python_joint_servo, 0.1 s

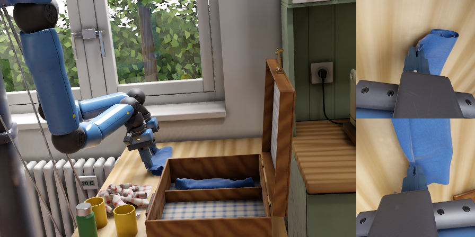R joints -48 1 96 -11 -92 -23, 364 38 35, 19 -7 -98, 92 -33 20, 2. L joints 0 -11 106 4 -85 70, 412 203 27, 19 -7 -98, 92 -33 20, 2. Torso joints 770. Base. Camera 158 -1517 659, 20 94 -28, 97 -24 -10
right.servo_j([-0.840, 0.012, 1.679, -0.191, -1.613, -0.401])
right.gripper.move(0.002)
left.servo_j([0.008, -0.184, 1.854, 0.071, -1.480, 1.214])
left.gripper.move(0.002)
torso.move(0.770)
base.move(0.000, 0.000, 0.000)

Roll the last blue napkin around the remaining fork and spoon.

right.servo_j([-0.830, 0.017, 1.663, -0.151, -1.618, -0.408])
right.gripper.move(0.000)
left.servo_j([0.004, -0.173, 1.840, 0.056, -1.518, 1.219])
left.gripper.move(0.003)
